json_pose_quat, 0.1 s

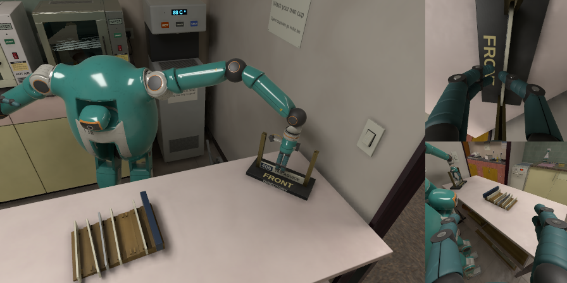R 276 -283 322, 41 86 -31, 91 -42 3, 126, tips 0 -75 146, 12 74 147, -12 74 147. L 215 769 79, 8 -5 -100, -86 50 -9, 7, tips 0 12 144, 12 -11 146, -12 -12 146. Base. Camera 1062 475 842, -80 0 -61, -3 100 4
{"right": {"position": [0.276, -0.283, 0.322], "rotation": [0.306, -0.677, -0.442, -0.503], "gripper": 0.126, "thumb": [0.000, -0.075, 0.146], "index": [0.012, 0.074, 0.147], "middle": [-0.012, 0.074, 0.147]}, "left": {"position": [0.215, 0.769, 0.079], "rotation": [0.023, -0.497, 0.866, -0.041], "gripper": 0.007, "thumb": [0.000, 0.012, 0.144], "index": [0.012, -0.011, 0.146], "middle": [-0.012, -0.012, 0.146]}, "base": [0.000, 0.000, 0.000]}

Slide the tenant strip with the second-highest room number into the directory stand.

{"left": {"position": [0.259, 0.745, 0.098], "rotation": [0.046, -0.478, 0.877, -0.018], "gripper": 0.010, "thumb": [0.000, 0.014, 0.145], "index": [0.012, -0.013, 0.146], "middle": [-0.012, -0.013, 0.146]}}
